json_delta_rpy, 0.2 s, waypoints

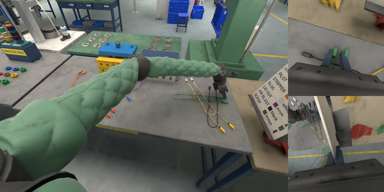R 775 -479 380, -3 20 -98, 13 -97 -20, 4. L 929 -264 39, 8 -49 -87, -98 -18 1, 25. Base. Head 19 45. Camera 145 19 678, 66 24 -71, 33 -94 -1

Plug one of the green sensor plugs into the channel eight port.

{"right": {"position": {"x": 0.0, "y": 0.0, "z": 2.5}, "rotation": {"roll": 0.4, "pitch": 0.1, "yaw": 0.0}, "grip": 0.00}, "left": {"position": {"x": 2.3, "y": -0.4, "z": -13.9}, "rotation": {"roll": 0.2, "pitch": -0.3, "yaw": -2.9}}, "base": {"forward": -0.1, "left": 0.0, "turn_left": 0.0}}
